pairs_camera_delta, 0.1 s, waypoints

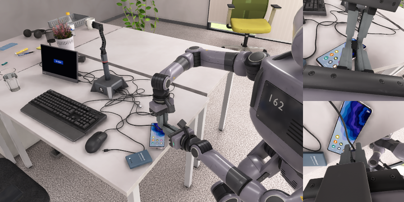R 48 100 1034, 6 84 55, 83 -35 44, 13. L 67 118 1013, -54 -27 80, 83 -35 44, 13. Camera 752, -3 -82 -58

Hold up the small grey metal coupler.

R: position x=+1 y=+1 z=-1 rotation rx=-0.2 ry=+0.8 rz=+0.4 grip=+11 | L: position x=-2 y=+0 z=+0 rotation rx=-0.4 ry=-0.3 rz=-0.5 grip=-13
